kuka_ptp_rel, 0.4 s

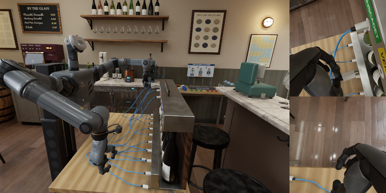R joints 28 117 -55 103 -68 60 -61, 425 -460 178, 34 50 -80, -41 -69 -60, 11, tips 17 27 107, 26 66 109, 6 43 75, -13 41 67. L joints 88 91 -83 89 -70 89 -49, 548 311 332, 26 -61 -75, 33 -67 66, 0, tips 17 -38 107, 24 -52 108, 6 -45 63, -14 -43 56. Torso joints 667. Base. Camera 601 -997 636, -7 96 -28, 100 8 2

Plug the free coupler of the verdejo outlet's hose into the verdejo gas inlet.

R: PTP_REL {A1 -0.02, A2 0.22, A3 -0.10, A4 0.15, A5 0.14, A6 -0.17, A7 -0.09}
R: GRIP(11.5)
L: PTP_REL {A1 -1.69, A2 -2.35, A3 0.90, A4 -3.59, A5 -1.58, A6 -5.44, A7 -8.38}
